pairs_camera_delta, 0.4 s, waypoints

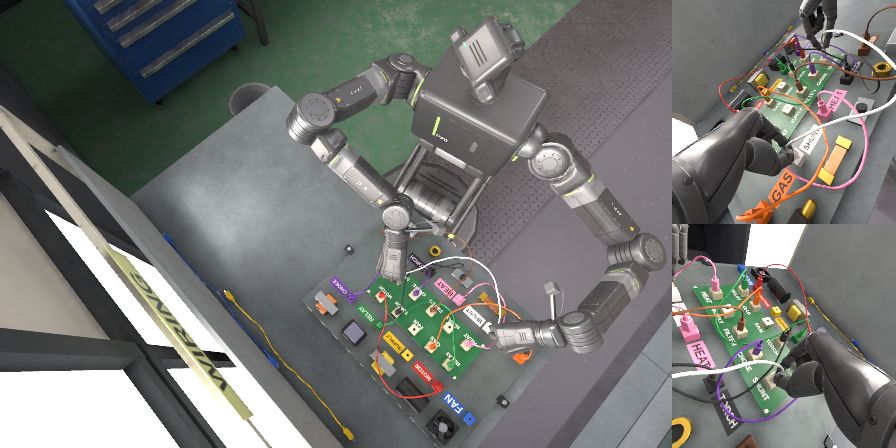R 177 141 1105, 19 38 90, -25 91 -33, 0, tips 16 39 124, 18 55 125, 6 45 63, -11 42 56, -22 42 51. L 423 276 1062, -4 18 98, 98 -19 8, 0, tips 15 -37 124, 17 -52 126, 6 -45 63, -10 -42 56, -22 -41 51. Base. Camera 1169, -1 -33 -94

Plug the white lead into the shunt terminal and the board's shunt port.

R: position x=+0 y=+2 z=+1 rotation rx=+1.4 ry=-0.5 rz=+0.3 grip=+42 thumb thumb_x=-1 thumb_y=-33 thumb_z=-1 index index_x=-2 index_y=+33 index_z=+0 middle middle_x=+0 middle_y=-1 middle_z=+9 ring ring_x=+0 ring_y=-1 ring_z=+6 little little_x=+1 little_y=-2 little_z=+5 | L: position x=+0 y=+1 z=+1 rotation rx=+1.1 ry=+1.1 rz=-0.2 grip=+42 thumb thumb_x=+1 thumb_y=+31 thumb_z=+0 index index_x=-2 index_y=-36 index_z=+0 middle middle_x=+0 middle_y=+1 middle_z=+11 ring ring_x=+0 ring_y=+1 ring_z=+6 little little_x=+1 little_y=+2 little_z=+8 | base forward=+0 left=+0 turn_left=+0.0
